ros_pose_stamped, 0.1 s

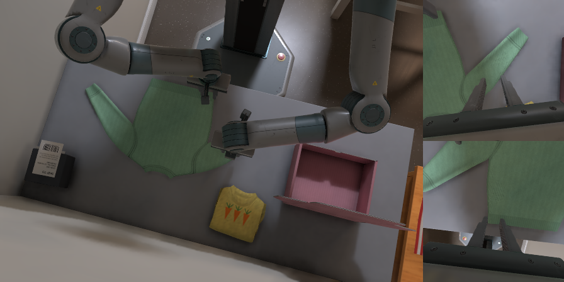R 401 -60 58, 0 0 -100, 0 -100 0, 32. L 576 66 56, -1 0 -100, 0 100 0, 40. Base. Camera 774 52 1245, -18 -5 -98, -26 96 0
right_pose: {position: {x: 0.4005, y: -0.0596, z: 0.0581}, orientation: {x: 1.000, y: 0.002, z: -0.001, w: 0.001}}
right_gripper: {position: 0.0321}
left_pose: {position: {x: 0.5755, y: 0.0658, z: 0.0558}, orientation: {x: 0.001, y: -1.000, z: -0.002, w: 0.004}}
left_gripper: {position: 0.0401}
base: {forward: 0.0000, left: 0.0000, turn_left: 0.000}

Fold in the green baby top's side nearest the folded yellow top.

right_pose: {position: {x: 0.3970, y: -0.0567, z: 0.0531}, orientation: {x: 1.000, y: 0.002, z: 0.000, w: -0.001}}
left_pose: {position: {x: 0.5761, y: 0.0641, z: 0.0532}, orientation: {x: 0.001, y: -1.000, z: -0.001, w: 0.001}}
